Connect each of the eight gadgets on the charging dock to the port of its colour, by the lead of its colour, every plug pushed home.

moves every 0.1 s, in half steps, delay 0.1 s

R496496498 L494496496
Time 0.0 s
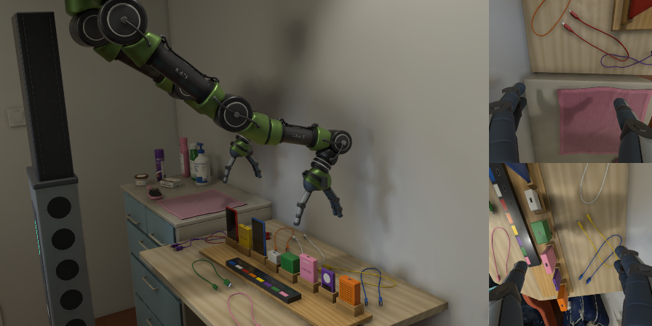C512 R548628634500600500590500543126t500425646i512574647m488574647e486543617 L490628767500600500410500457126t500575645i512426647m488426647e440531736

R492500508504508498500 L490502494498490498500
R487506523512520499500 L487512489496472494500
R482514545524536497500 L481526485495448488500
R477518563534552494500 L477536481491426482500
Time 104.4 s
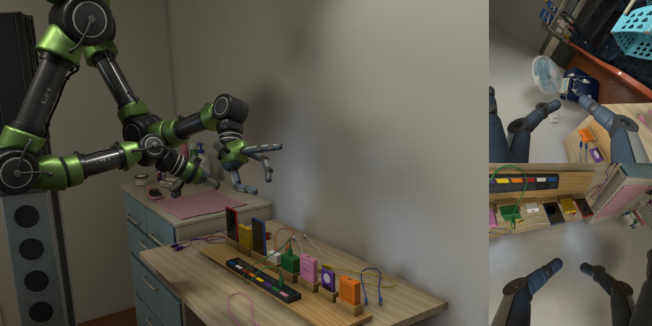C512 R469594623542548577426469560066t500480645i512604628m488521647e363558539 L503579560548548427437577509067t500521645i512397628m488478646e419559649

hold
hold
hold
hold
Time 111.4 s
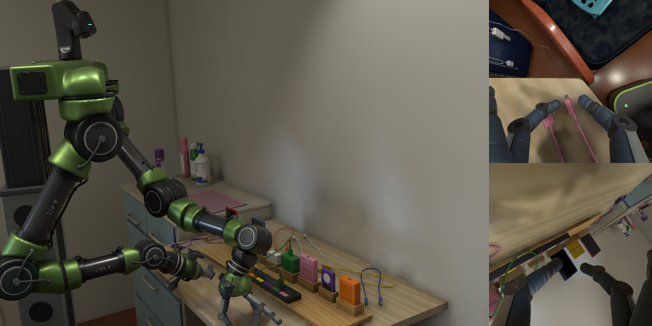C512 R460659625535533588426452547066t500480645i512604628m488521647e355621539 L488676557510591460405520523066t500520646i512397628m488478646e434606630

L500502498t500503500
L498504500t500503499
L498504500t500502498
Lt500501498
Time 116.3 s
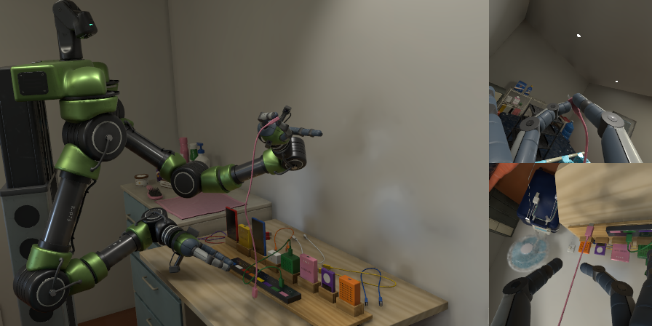C512 R479637570585548481502534594066t500480645i512604628m488521647e371629537 L517542567506456411411457515049t500511649i512397628m488495644e452597647

hold
hold
hold
hold
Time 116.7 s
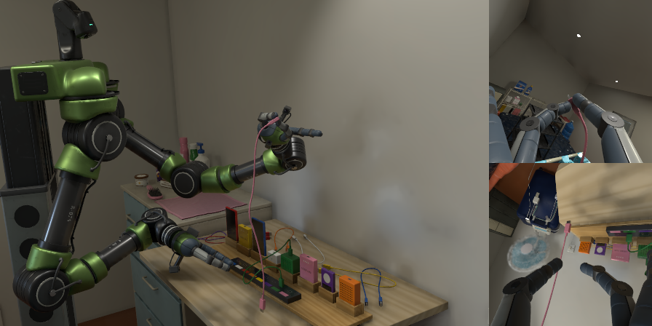C512 R479637570585549481502534594066t500480645i512604628m488521647e371629537 L517542567506456411411457515049t500511649i512397628m488495644e452597646

hold
hold
hold
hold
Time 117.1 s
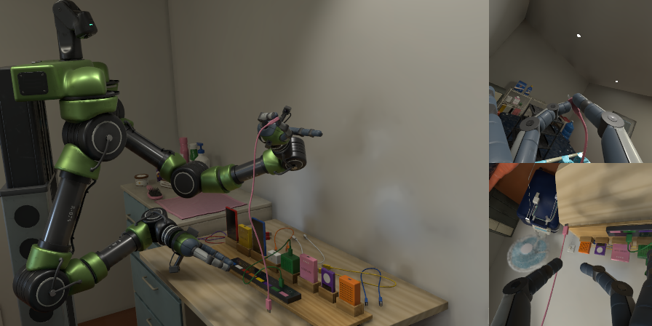C512 R479637570585549481502534594066t500480645i512604628m488521647e371629537 L517542567506456411411457515049t500511649i512397628m488495644e452597646

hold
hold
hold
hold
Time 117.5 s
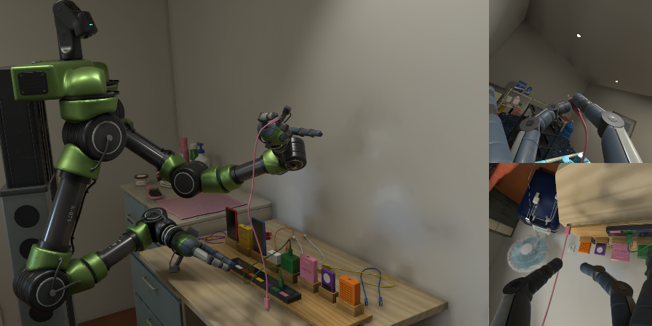C512 R479637570585549481502534594066t500480645i512604628m488521647e371629537 L517542567506456411411457515049t500511649i512397628m488495644e452597646

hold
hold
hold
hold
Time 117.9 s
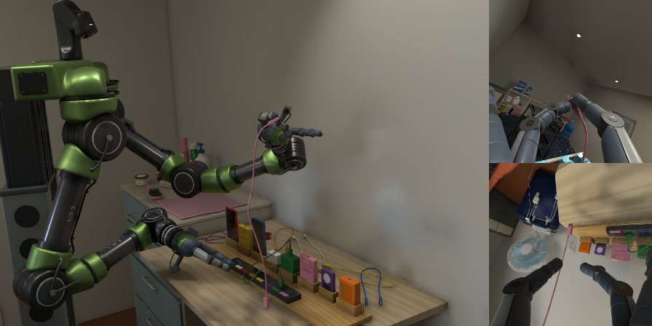C512 R479637570585549481502534594066t500480645i512604628m488521647e371629537 L517542567506456411411457515049t500511649i512397628m488495644e452597646

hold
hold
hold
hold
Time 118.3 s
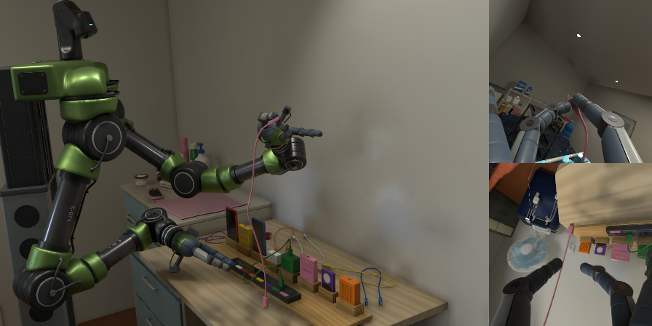C512 R479637570585549481502534594066t500480645i512604628m488521647e371629537 L517542567506456411411457515049t500511649i512397628m488495644e452597646

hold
R508508499498496513500 L498498500500504500500
R517516493499490527500 L497498496500510500500
R527528483497482541500 L499498492500518500500
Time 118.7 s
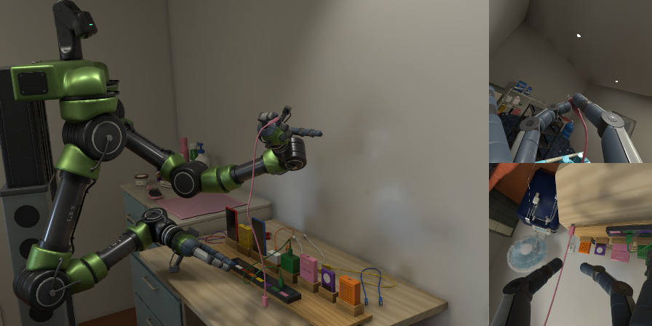C512 R479638570584552481500534594066t500480645i512604628m488521647e370629540 L517542567505456411411457516049t500511649i512397628m488495644e453596646

R532534476498474547500 L498498490500522500500
R536536473496466547500 L498496490500522500500
R538538475495460543500 L497496492500518500500
R540538473496454535500 L497498496500512500500
